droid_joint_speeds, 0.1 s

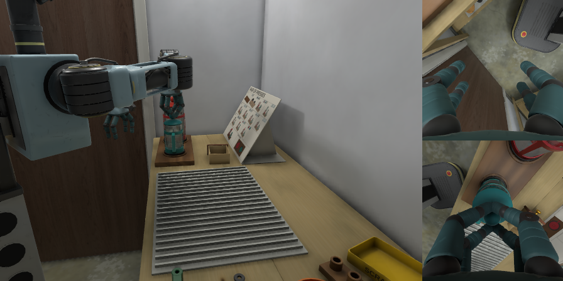R joints 94 0 -85 57 -89 96 -114, 530 37 958, 0 1 -100, 99 -14 0, 0, tips 19 -6 129, 19 4 130, -19 5 130, -19 -5 130. L joints 83 62 -88 126 -95 89 -100, 383 204 880, 0 0 -100, -97 -26 0, 80, tips 19 48 131, 19 -48 131, -19 -48 131, -19 48 131. Torso joints 637. Base. Camera -188 -791 1201, 72 62 -32, 65 -76 -1

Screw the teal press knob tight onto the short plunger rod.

[0.00, -0.01, 0.00, -0.01, 0.00, -0.05, 2.12, 1.00, 0.000, 0.000, 0.000, 0.000, 0.000, 0.000, 0.000, 0.000, 0.000, 0.000, 0.000, 0.000, 0.00, 0.00, 0.00, 0.00, 0.00, 0.00, 0.00, 0.28, 0.000, 0.000, 0.000, 0.000, 0.000, 0.000, 0.000, 0.000, 0.000, 0.000, 0.000, 0.000, 0.000, 0.000, 0.000, 0.00]
